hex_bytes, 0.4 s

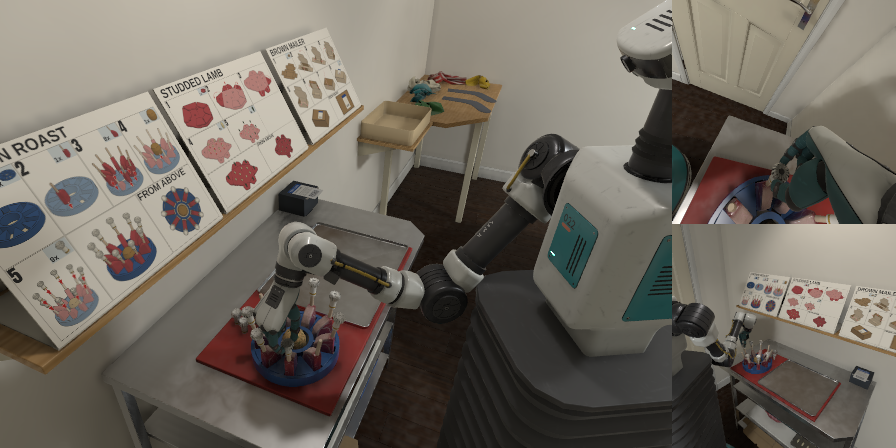R -82 724 654, 16 98 8, -62 16 -77, 12, tips 15 29 124, 15 66 125, 7 45 63, -10 43 56, -22 41 51. Base. Camera 884, 2 54 84, 100 -3 0

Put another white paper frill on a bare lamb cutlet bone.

800800800800800800D6D7FB76481A7ED89981C800800800800800800800800800800800800
